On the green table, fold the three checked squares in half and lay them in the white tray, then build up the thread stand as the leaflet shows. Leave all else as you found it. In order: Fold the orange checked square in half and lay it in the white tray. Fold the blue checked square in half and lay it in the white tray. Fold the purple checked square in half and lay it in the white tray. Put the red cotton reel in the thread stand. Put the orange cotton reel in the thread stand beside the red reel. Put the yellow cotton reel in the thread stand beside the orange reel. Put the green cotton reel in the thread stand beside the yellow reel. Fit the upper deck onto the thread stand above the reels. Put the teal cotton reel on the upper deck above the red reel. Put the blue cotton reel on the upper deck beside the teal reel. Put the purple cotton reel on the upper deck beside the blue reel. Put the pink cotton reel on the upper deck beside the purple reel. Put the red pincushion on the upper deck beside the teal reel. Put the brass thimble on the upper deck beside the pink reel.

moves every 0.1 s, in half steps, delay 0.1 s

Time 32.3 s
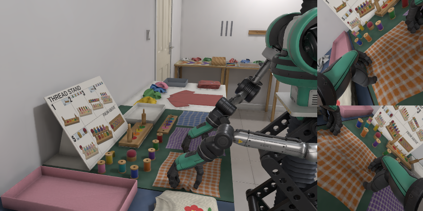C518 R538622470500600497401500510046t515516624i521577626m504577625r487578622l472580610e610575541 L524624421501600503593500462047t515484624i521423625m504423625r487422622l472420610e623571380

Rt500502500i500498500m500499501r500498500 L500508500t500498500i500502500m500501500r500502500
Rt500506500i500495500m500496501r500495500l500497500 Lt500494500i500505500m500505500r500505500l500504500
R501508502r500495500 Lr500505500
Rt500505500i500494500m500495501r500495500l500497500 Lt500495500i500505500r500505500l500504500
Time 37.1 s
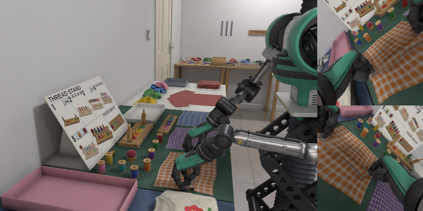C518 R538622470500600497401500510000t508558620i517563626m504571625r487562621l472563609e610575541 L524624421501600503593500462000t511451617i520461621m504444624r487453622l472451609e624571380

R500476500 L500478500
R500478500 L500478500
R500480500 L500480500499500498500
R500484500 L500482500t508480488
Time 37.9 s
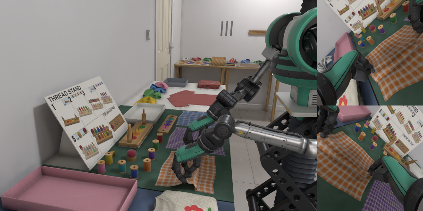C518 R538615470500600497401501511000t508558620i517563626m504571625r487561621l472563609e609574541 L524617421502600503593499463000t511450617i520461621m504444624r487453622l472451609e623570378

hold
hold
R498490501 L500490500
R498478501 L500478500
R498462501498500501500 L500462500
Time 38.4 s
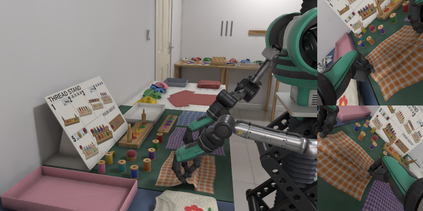C518 R538614470501600497401501512000t508558620i517563626m504571625r487561621l472563609e609574540 L524617421502600503593499463000t511450617i520461621m504444624r487453622l472451609e623570378

R500454503 L500454500500498500500
R500448503 L498446501
R498446501500502500500e483490501 L497446500
R498446501e479488499 L499446498
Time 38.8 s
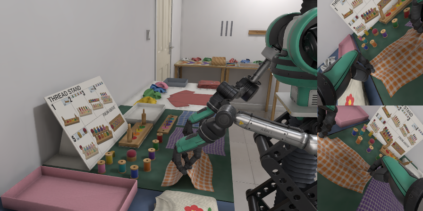C518 R538606470500600497401500512000t508558620i517563626m504571625r487561621l472563609e608573541 L523608421502600503593500464000t511450617i520461621m504444624r487453622l472451609e621569377

R497446503 L499446498500498500500m501508496
R498446501 L499444498
R497446503500502500500 L499444498
R498446501 L499444498
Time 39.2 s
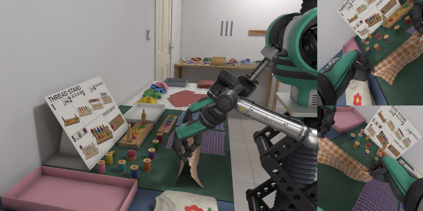C518 R537595471500600497401500513000t508558620i517563626m504571625r487561621l472563609e604571540 L523597421501600503594500465000t511450617i520461621m505445623r487453622l472451609e619568375

R498448501 L498448501500498500500
R498460501 L498462501t504509507i501493503m499502502
R498482501501500502500 Li501489504r500497500l500496500
Lt504507506m500503501
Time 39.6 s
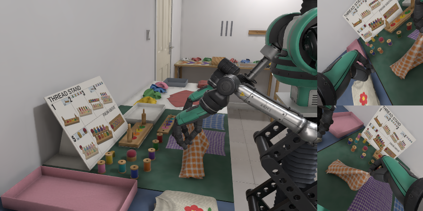C518 R537585471500600496401500513000t508558620i517563626m504571625r487561621l472563609e601569539 L522587421501600503594500466000t511451618i520459622m504444625r487453622l472451609e615567374

Lt505503502i500498501m500503499
Li500499501
L500498500t504505502i500498501m500504498
L500500500t503505502i501498501
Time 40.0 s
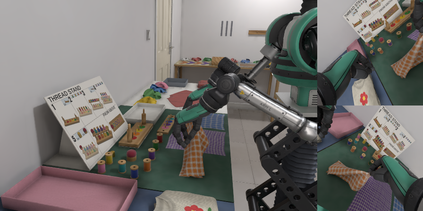C518 R537585471499600497401500513000t508558620i517563626m504571625r487561621l472563609e601569539 L523587421501600503594500466000t511451621i521454624m503444627r487450622l472447609e614567374

R501504502 L498500501500504500500t503504501
R503508500 L498504501500506500500t503505501i501497501r500499500l500499500
R503514500 L497506503498510501500t503508502i502494502m500501499r500497500l500497500
R503518500 L497508503500512500500t502511503i502492502m500499499r500494500l500495500
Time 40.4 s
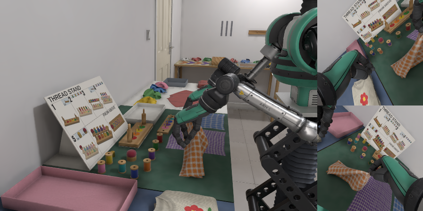C518 R537585471499600497401500513000t508558620i517563626m504571625r487561621l472563609e601569539 L522587421501600503593500464000t511452621i522453624m503445627r487450622l472447609e614567373

R503522503 L494510502500516500500t502514502i502487502m500496499r500493500l501494500
R504524502 L493512503500518500500t502510502i501492501m501497500l500495500
R504528502 L493512503498520501500t501507501i500489501m501495500r500495500l500494500
R504528502 L493512503498520501500i499495500r500496500
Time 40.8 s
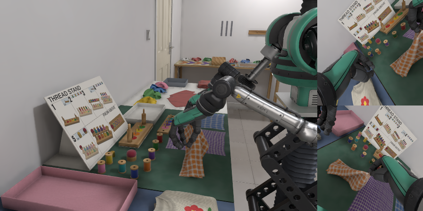C518 R538590471499600497401500513000t508558620i517563626m504571625r487561621l472563609e603571540 L521589422501600503589500454006t513464623i523444626m504442626r487442622l473441609e613566372

R504528502 L493512503500520503500t501505500i499495499m500496499r500495500l500495500
R504526502 L493514503500520500500t501504500i499497499m500497500
R504528502 L494514505500522500500t501504500i499496499m500496500r500496500l500496500
R504528502 L493512503498522501500t500504501i499496500m500496501r500496500l500496500
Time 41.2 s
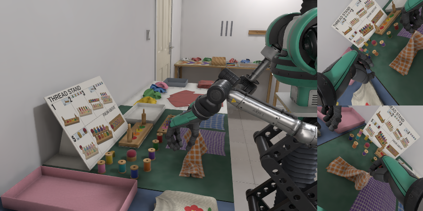C518 R538595472499600497401500513000t508558620i517563626m504571625r487561621l472563609e605572541 L520592422501600502582500442017t514469624i522437626m504438625r487437622l472435609e611564371

R504530502 L493512503498520501500t501503501i499497500m500496500r500496500l500496500
R503528503 L493512503500520500500t501504501i499496500m500495500r500495500l500495500
R503528503 L493512503500520500500
R504528502 L493512503500520503500t500503500i500497500m500497500r500497500l500497500
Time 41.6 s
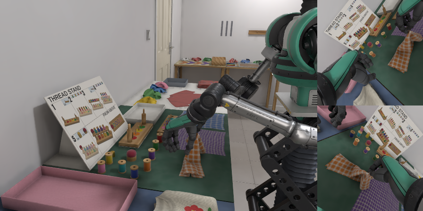C518 R539601472499600497401500513000t508558620i517563626m504571625r487561621l472563609e608573542 L518594423501600501572500431026t515474625i521433626m504433625r487432622l472430609e607563370

R504528502 L494514505500520503500t500503500i500497500m500497500r500497500l500497500
R505528503 L493512503500520500500t500503500i500497500
R504528502500502500500e505502506 L493512503500520500500t500504500i500496500m500497500r500497500l500497500
R504528502 L493512503500520500500m500497500r500497500l500497500
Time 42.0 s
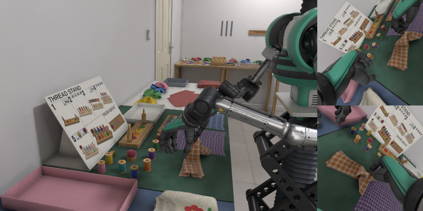C518 R540607473499600497401500513000t508558620i517563626m504571625r487561621l472563609e610574542 L517597424500600501562500421033t515477625i521429626m504429625r487428622l472426609e604562370

R503526503 L493512503498520501500t500504500i500496500m500496500r500496500l500496500
R504524502 L494510502498518501500
R503520500 L495510504498516501500t500503500i500497500m500497500r500497500l500497500
R503516500 L497508503500512500500t500503500i500498500m500498500
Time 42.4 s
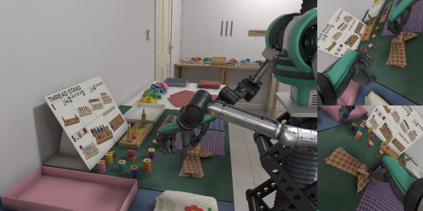C518 R540612473499600497401500514000t508558620i517563626m504571625r487561621l472563609e611575543 L515599425500600500550500414042t515481625i521425626m504425626r487424622l472422609e601562370

R501512502 L496506501500508500500l500498500
R501508502 L497504500500506500500
hold
hold
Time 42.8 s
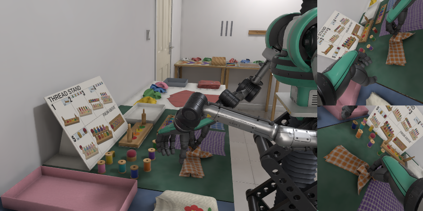C518 R541615473499600497401500514000t508558620i517563626m504571625r487561621l472563609e612575543 L514601425500600500544500410046t515484625i521423626m504423626r487422622l472420609e599561370

hold
hold
R490500498
R479500494
R471502490
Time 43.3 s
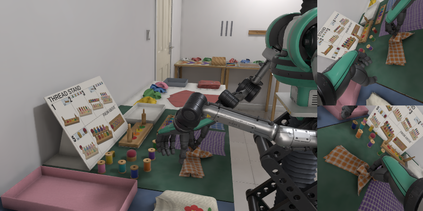C518 R540615473499600497401500514000t508558620i517563626m504571625r487561621l472563609e612575543 L514601425500600500544500410046t515484625i521423626m504423626r487422622l472420609e599561370

R467504488
R467508488
R467510488
R473514489
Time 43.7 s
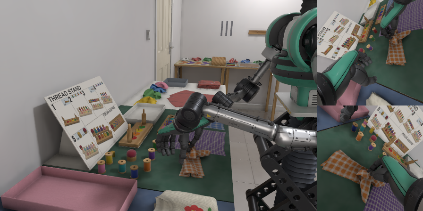C518 R533617471500600497401500514000t508558620i517563626m504571625r487561621l472563609e608574539 L514601425500600500544500410046t515484625i521423626m504423626r487422622l472420609e599561370

R480514491
R488508494
hold
hold
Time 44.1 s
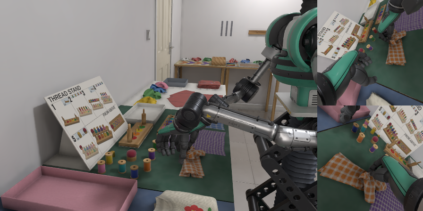C518 R529619469500600497401500514000t508558620i517563626m504571625r487561621l472563609e606573536 L514601425500600500544500410046t515484625i521423626m504423626r487422622l472420609e599561370

hold
Rt513530481
R501500502t511517490i503482493m500494498r500504501l500503500
Rt508488502i503499498m500501499r500511501l500511501
Rt507461505i503513500m500506501r500511500l499515500
R502500499t507462504i501516500m500508501r500511500l500512500
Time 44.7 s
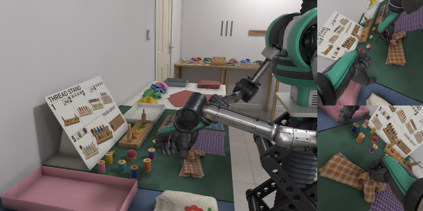C518 R529619469499600497401500514000t510553620i521562625m504570624r487568622l472570610e606573536 L514601425500600500544500410046t515484625i521423626m504423626r487422622l472420609e599561370

Rt503465501i501515500r500508500l500507499
Rt500486500i500506500
Rt499495500i500501500
hold
